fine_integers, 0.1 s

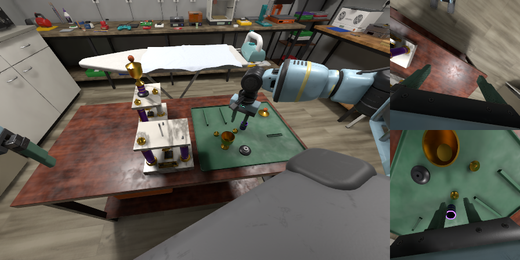R 503 -404 81, 0 0 -100, 86 51 0, 40. L 477 264 246, 0 0 -100, 0 100 0, 110. Base. Head -26 49. Camera 206 -34 517, 59 -28 -76, -44 -90 0
50291,-40351,8085,-15556,-27257,-38,4032,47677,26443,24578,-2,-31415,-2,11000,0,0,0,-4514,8590

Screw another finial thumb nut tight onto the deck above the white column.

50331,-40470,6485,-15482,-27422,89,4032,47678,26471,24599,0,-31415,0,11000,-6,-11,0,-4507,8590
